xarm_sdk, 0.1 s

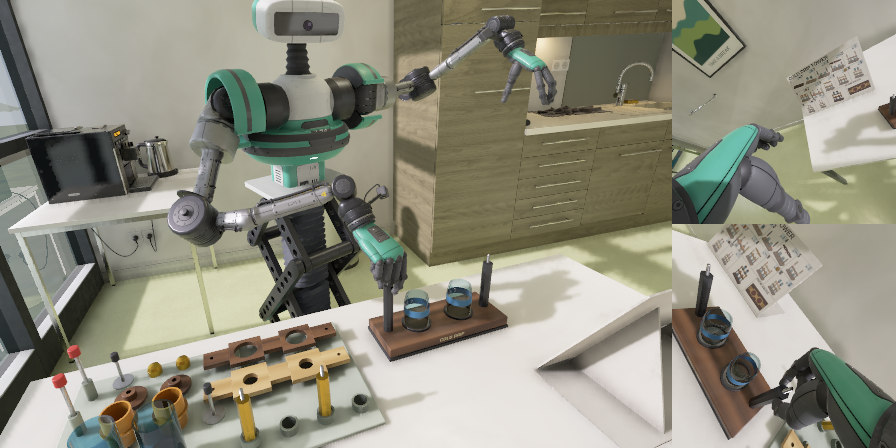R 473 -112 885, 2 -2 -100, 100 9 1, 9, tips 15 31 124, 16 64 125, 7 45 64, -10 42 57, -22 42 52. L 410 489 1205, 0 0 -100, -100 1 0, 96, tips 15 12 123, 21 -106 124, 4 -106 125, -13 -107 122, -28 -104 102. Base. Camera 952 -597 1309, -74 55 -38, 62 79 -5
right.set_servo_cartesian([472.9, -111.6, 885.0, 179.2, 1.5, 95.2])
right.set_gripper_position(79)
right.move_thumb(14.8, 30.6, 123.8)
right.move_index(15.7, 64.3, 125.1)
right.move_middle(6.8, 44.7, 63.8)
right.move_ring(-9.7, 42.1, 57.5)
right.move_little(-22.1, 41.8, 51.8)
left.set_servo_cartesian([410.3, 489.2, 1205.2, 179.7, 0.0, -90.5])
left.set_gripper_position(850)
left.move_thumb(15.1, 12.0, 123.1)
left.move_index(21.1, -105.7, 124.2)
left.move_middle(4.0, -106.2, 125.3)
left.move_ring(-12.5, -106.9, 121.6)
left.move_little(-28.1, -104.4, 102.2)
base.move(0.0, 0.0, 0.0)

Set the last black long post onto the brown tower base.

right.set_servo_cartesian([472.8, -111.4, 884.7, 179.2, 1.5, 95.2])
right.set_gripper_position(114)
right.move_thumb(7.3, 28.5, 123.8)
right.move_index(22.7, 65.8, 125.1)
right.move_middle(6.8, 44.8, 65.9)
right.move_ring(-9.8, 41.6, 58.6)
right.move_little(-21.5, 40.7, 53.6)
left.set_servo_cartesian([410.3, 489.3, 1205.2, 179.7, 0.0, -90.5])
